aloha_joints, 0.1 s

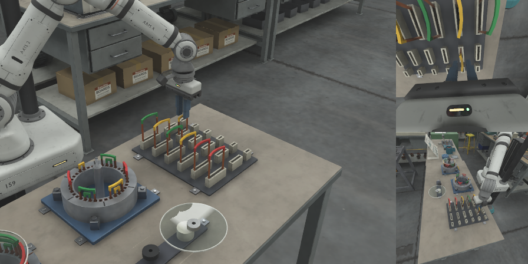R joints -61 30 98 0 52 146, 324 482 960, 0 0 -100, -100 -10 0, 19. Torso joints 485. Camera 1246 -345 1675, -60 59 -54, 68 73 3
[-1.069, 0.529, 1.704, 0.000, 0.909, 2.542, 0.17, 0.485]

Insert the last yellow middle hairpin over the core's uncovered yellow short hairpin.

[-1.071, 0.535, 1.711, 0.000, 0.897, 2.544, 0.00, 0.485]
